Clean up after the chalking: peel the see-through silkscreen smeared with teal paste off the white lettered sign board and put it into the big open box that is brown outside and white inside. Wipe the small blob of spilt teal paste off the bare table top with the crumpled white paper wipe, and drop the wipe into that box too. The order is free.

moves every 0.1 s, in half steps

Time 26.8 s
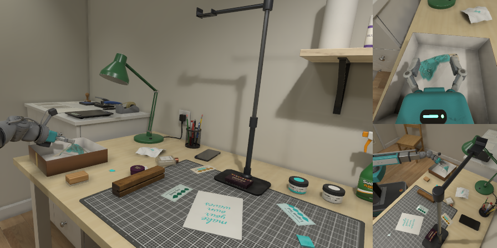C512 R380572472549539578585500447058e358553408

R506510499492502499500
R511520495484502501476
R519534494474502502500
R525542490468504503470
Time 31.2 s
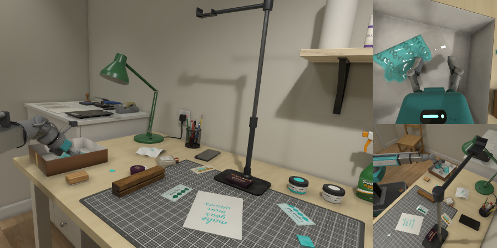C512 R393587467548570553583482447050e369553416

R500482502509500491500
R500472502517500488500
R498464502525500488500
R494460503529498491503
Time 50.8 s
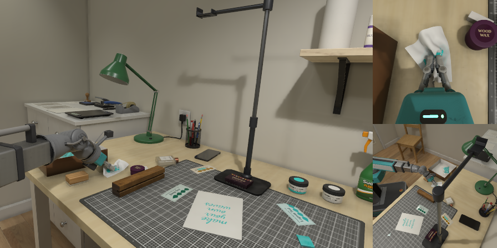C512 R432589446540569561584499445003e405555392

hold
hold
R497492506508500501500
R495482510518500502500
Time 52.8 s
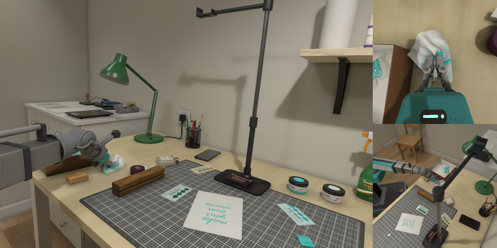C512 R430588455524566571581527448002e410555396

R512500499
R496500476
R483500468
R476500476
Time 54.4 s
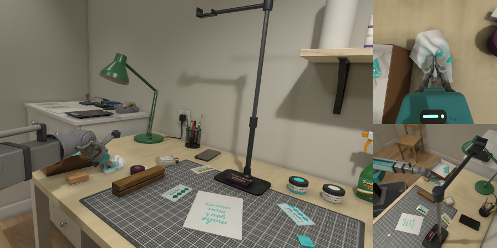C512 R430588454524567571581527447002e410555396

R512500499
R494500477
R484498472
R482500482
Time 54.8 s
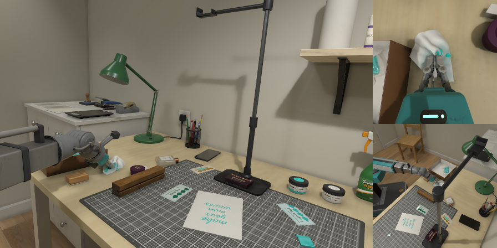C512 R429588451524567571581527448002e410555393

R492500501
R503498514
R505488514508500497500
R501478506515500491500
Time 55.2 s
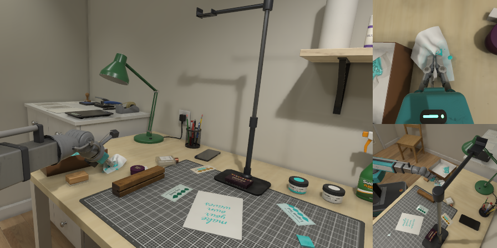C512 R429586453525563573581527449002e409555394

R500474500512502481500
R502474500507504471500
R500474500503504466500
R502476500501504468500
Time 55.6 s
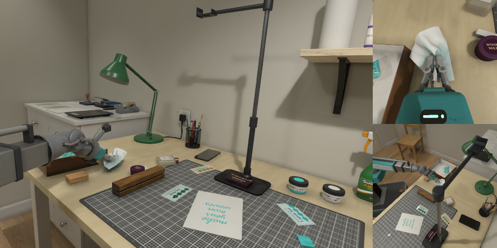C512 R429581453539553575584512448002e404555392

R502480500499506472500
R500486500498506478500
R500492500497502488500
R502496498498500496500
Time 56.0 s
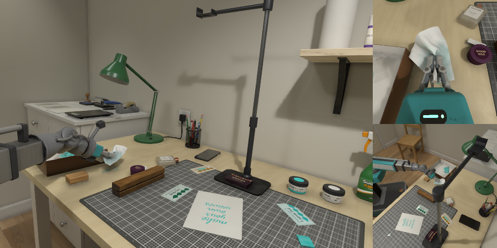C512 R430579453548548574584500445002e400555393

hold
hold
hold
R500494500e500494502
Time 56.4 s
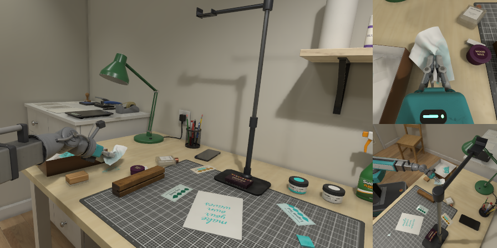C512 R430579453548547574584500445002e400555393

R500480500e500480502
R500464500e498466500
R500454500e498458500
R500454500e498456500
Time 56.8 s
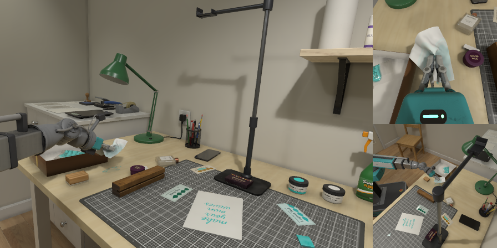C512 R430571453548548574584500445002e400549393

R500462500e498464500
R500480500e498480500
hold
hold
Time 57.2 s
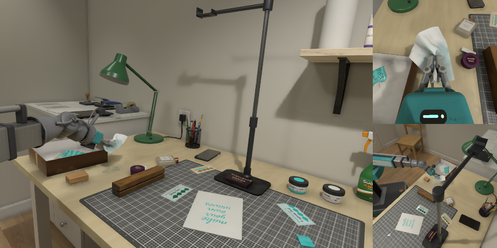C512 R430567453548548573584500445002e400543393

R481498506
R460496514502500498500
R440496522502500498500
R425496529
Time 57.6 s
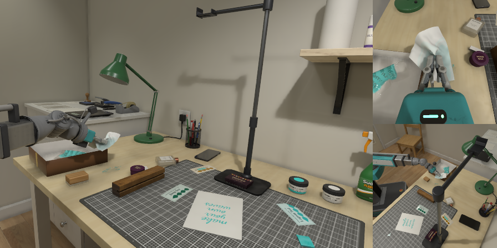C512 R420566457549547574584499445002e394544395

R417494532502498498500
R419494531504498498500
R433496524
R454498518
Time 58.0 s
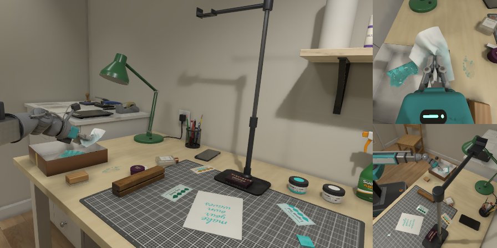C512 R404566462549545575584500446002e379544400

R477498510
hold
hold
hold
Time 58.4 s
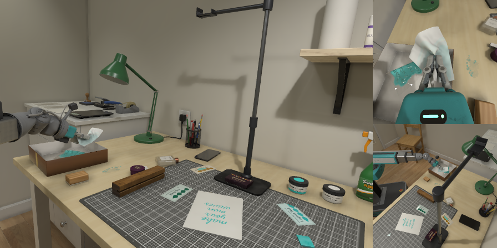C512 R402565463548545575584500446002e377544401

hold
hold
R502500500
R518500496
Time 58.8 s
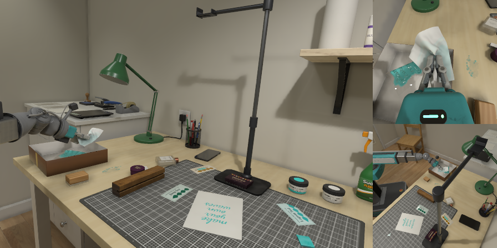C512 R402565463548545575584500446002e377544401

R541500492
R565502488498500500500
R582504486496502500500
R588508484490504495500
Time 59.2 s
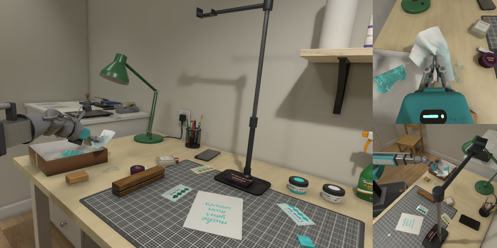C512 R418566460549546574584498445002e388544400

R584512484483506490500
R570516486477508488500
R555518489473508487500
R547520490471506487500
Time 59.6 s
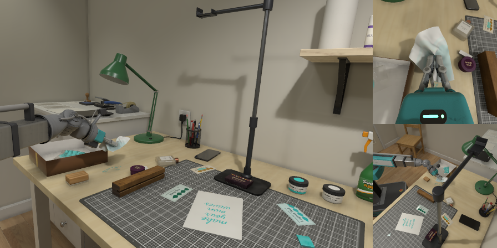C512 R432570458557554562580481443002e398544402

R543518490471506489500
R531514493479506492500
R518508496486504497500
R508504499
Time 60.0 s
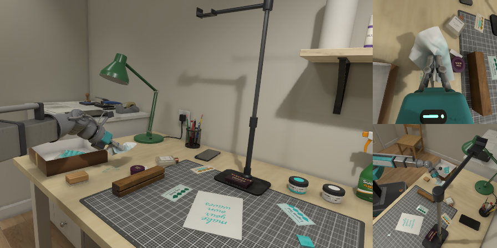C512 R438573456561559552577469445002e402544406

R502500500498500500500
R500500500
hold
hold
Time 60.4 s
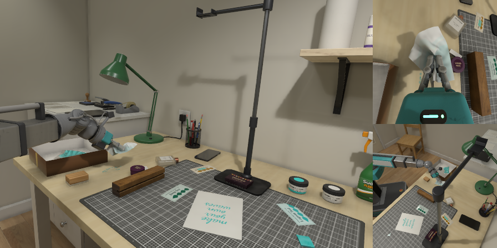C512 R438573456561559552577469445002e403544407

R500510500e500510500
R500526500e500528500
R500540500e500538500
R500540500e498542500
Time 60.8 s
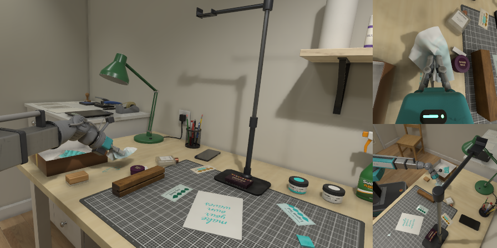C512 R438579456561559552577469445002e403549406

R500532500e498534500
R500516500e498516500
hold
hold
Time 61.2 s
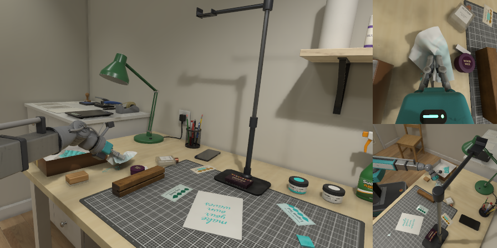C512 R438582456561559552577469445002e403553407

hold
hold
R498512500493500507500
R498524500489500513500
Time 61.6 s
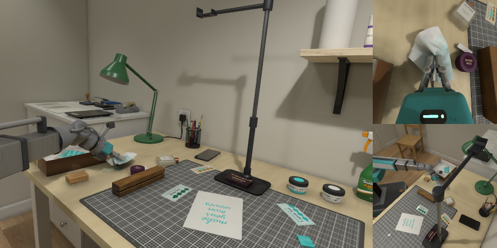C512 R438584456559563550578470446002e403553407

R500524500489500515500
R500520500491500511500
R508512503493500507500
R514506505496500504500
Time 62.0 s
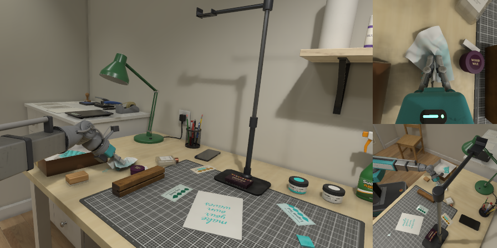C512 R439587457554570546581472448002e406553410

R509502493
R496502478498502500500
R483500470
R476500478500500500500
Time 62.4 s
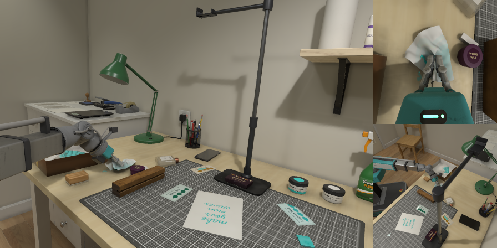C512 R437588453554571545580472447002e405553407

R486500497
R500500518
R514500523
R519500516
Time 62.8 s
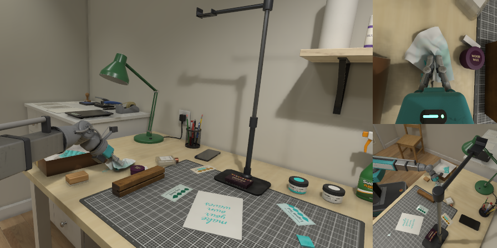C512 R438588455554571545580472447002e405553409

R509500493
R494500473
R481498466
R476500476
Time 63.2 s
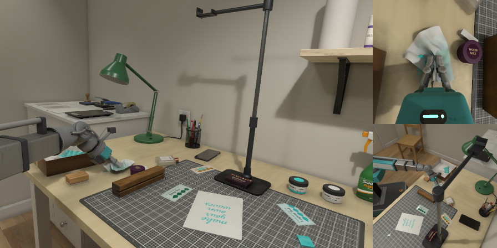C512 R436588450554571545580472447002e404553405

R484500497
R498500518
R512500523
R519500516
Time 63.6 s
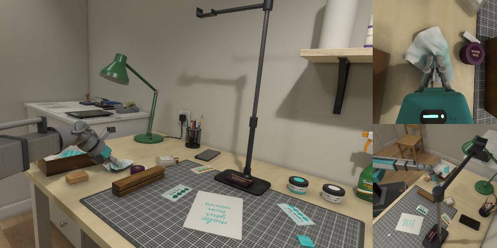C512 R437588453554571545580472447002e404553406

R511500493
R494500473
R481500466
R476500476
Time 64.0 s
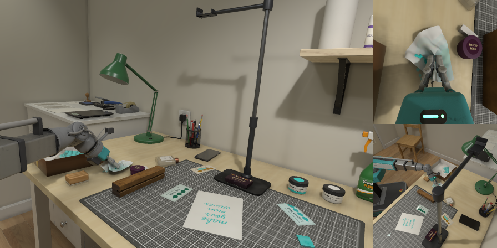C512 R435588448554571545580472447002e403553403

R486500499
R498500518
R512502523
R519500516
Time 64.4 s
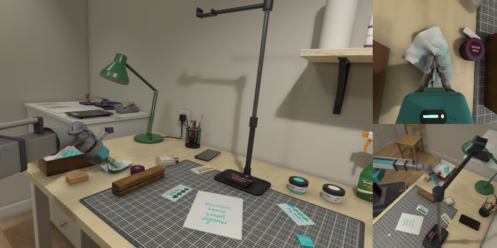C512 R435588451554571545580472447002e403553404

R509500493
R494500473
R481500466
R476500476
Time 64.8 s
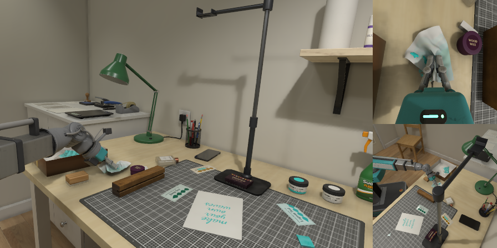C512 R433588446554571545580472447002e402553401

R484500497
R500502518
R514502523
R519500516
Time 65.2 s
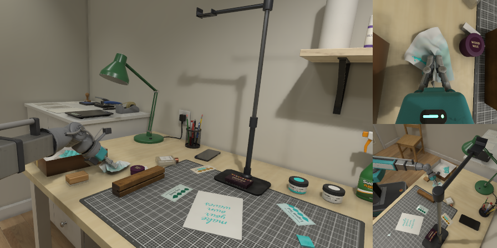C512 R434588449554571545580472447002e401553402

R509498493
R494498473
R483498470
R478500480
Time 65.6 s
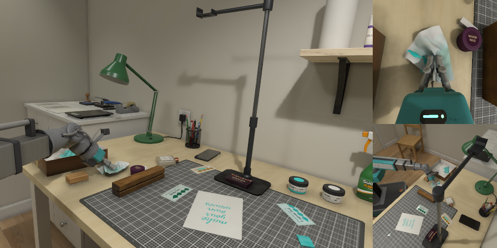C512 R432588445554571545580472447002e401553399

R486500497
R499500512
hold
R502500504
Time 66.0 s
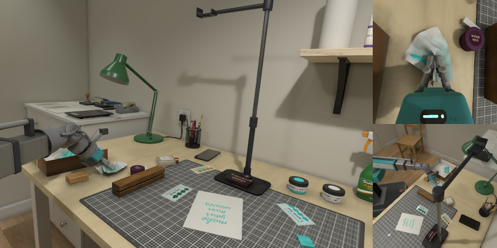C512 R432588446554571545580472447002e400553399

hold
hold
R502490504508500499500
R503482510518500500500
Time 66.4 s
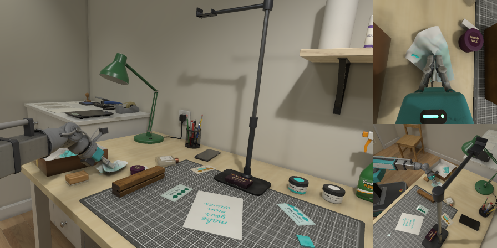C512 R432587447554569548580474446002e400553399

R507486515523498508500
R508492521526498519500
R506496523524496524500
R506498521522496526500
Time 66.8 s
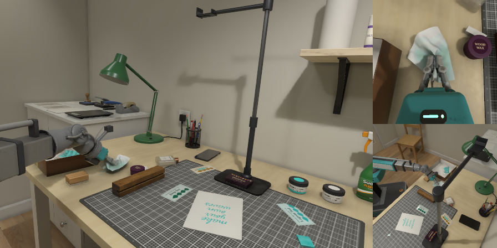C512 R433585451544566561583496445002e404553397

R506498521519496528500
R506498523519498530500
R506500521515498532500
R506502519511496531500
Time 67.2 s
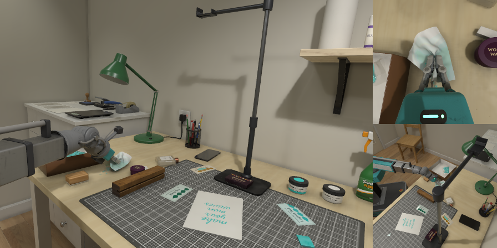C512 R435585456528566570582522447002e412553397

R505508513502498522500
R501514506493498513500
R505512509491498505500
R513508511494500501500
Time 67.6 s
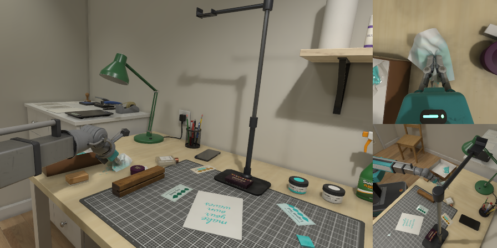C512 R436587458521570568581527448002e417553401

R508504497498500502500
R498500480
R486500475500500500500
R480500482
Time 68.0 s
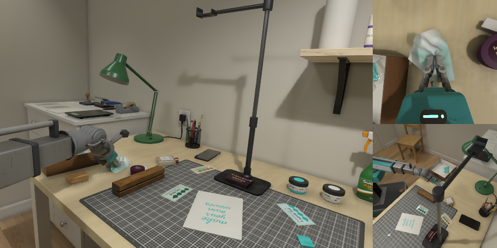C512 R435588455520571568580527447002e417553398

R488500501
R502500520
R516502528
R520500520
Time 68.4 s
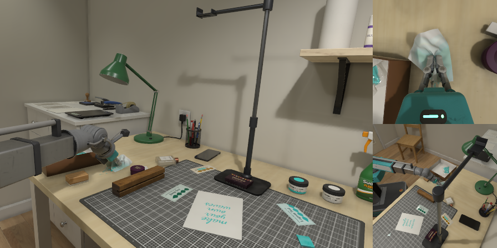C512 R436588458520571567580527447002e417553401

R510500497
R498500478
R486500473
R482500482
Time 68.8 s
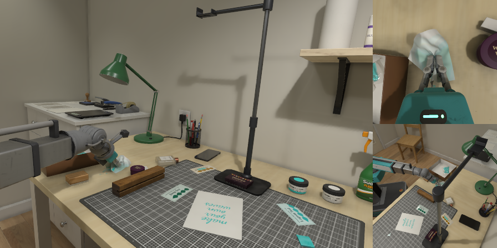C512 R435588454520571567580527447002e417553398

R488500501
R501498516
R505490514508500497500
R501478506515500489500
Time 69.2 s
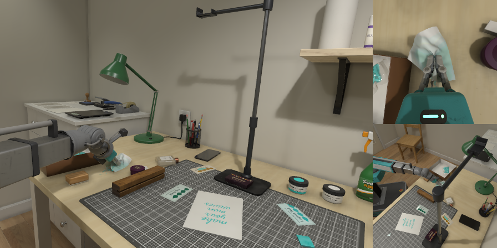C512 R434586456522568570581528448002e416553399

R500470500516502477500
R502468500513504469500
R502470500507504465500
R502470500506506462500
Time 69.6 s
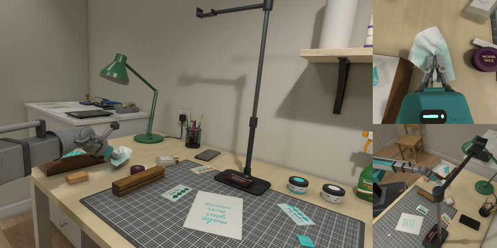C512 R435580456538555574585512448002e410553396

R502474500503506468500
R500480500500506476500
R500488500499504486500
hold
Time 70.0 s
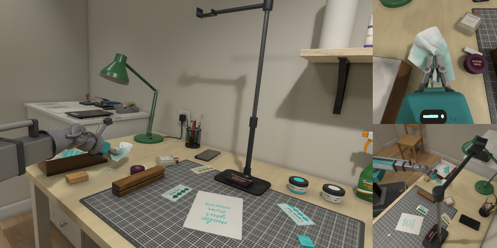C512 R435576456548548573584499445002e405553396

hold
hold
R500498500
R500488500e502488500
